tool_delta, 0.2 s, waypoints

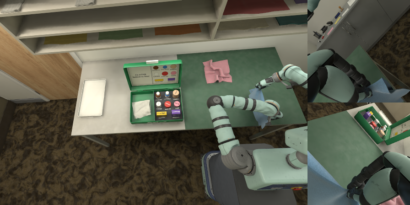R 657 1048 531, -1 100 0, -100 -1 -4, 0, tips 12 29 103, 18 36 103, 3 38 102. L 678 1048 314, 4 100 0, -100 4 -3, 0, tips 13 -27 104, 18 -37 104, 4 -36 104. Base. Camera 1209, -7 92 39, 100 7 0

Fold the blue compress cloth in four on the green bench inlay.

R500509514504500500500t504526488i497484491m501497498 L500510512504500500500t504471487i496518490m501508495
